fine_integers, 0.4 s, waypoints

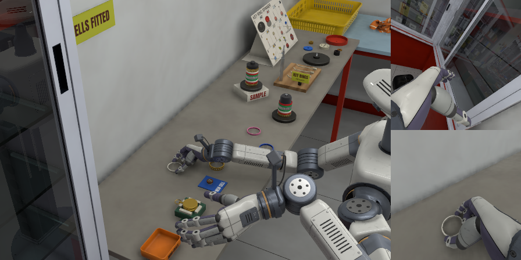R 793 -102 13, 57 49 -66, 66 -75 1, 38, tips 16 9 124, 15 80 126, 6 44 69, -10 40 61, -21 40 56. L 378 484 432, 95 -1 -31, -1 -100 0, 96, tips 15 12 123, 21 -106 124, 4 -106 125, -13 -107 122, -28 -104 102. Base. Camera 7 1139 1127, 41 -73 -54, -87 -49 -1
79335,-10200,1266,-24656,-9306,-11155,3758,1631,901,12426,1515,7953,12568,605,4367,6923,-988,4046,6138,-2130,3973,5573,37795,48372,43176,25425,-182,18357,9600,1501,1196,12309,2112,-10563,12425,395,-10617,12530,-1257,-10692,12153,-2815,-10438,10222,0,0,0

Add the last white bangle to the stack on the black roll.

78740,-11669,2695,-24666,-9300,-11129,2277,1467,1388,12384,1515,7451,12467,603,4361,6908,-996,4053,6104,-2153,4070,5504,37856,48353,43173,25428,-186,18354,9600,1501,1195,12310,2112,-10563,12425,395,-10617,12530,-1257,-10692,12153,-2815,-10438,10222,-2,-22,-1
